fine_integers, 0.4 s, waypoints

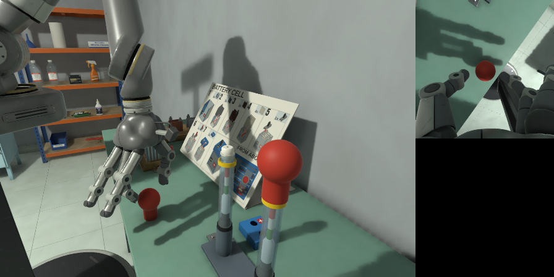R 154 -404 91, -3 -8 -100, -100 4 3, 67, tips 0 -47 176, 30 124 157, 0 44 178, -30 125 157. Base. Camera -170 -787 400, 77 52 -37, 56 -83 1
15353,-40375,9133,21238,-22078,591,6731,0,-4658,17562,3034,12442,15707,0,4403,17814,-3034,12462,15684,0,0,0

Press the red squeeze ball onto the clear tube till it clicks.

15260,-40365,6697,21232,-22070,629,6761,0,-4626,17563,3034,12397,15757,0,4438,17818,-3034,12428,15715,12,0,-1
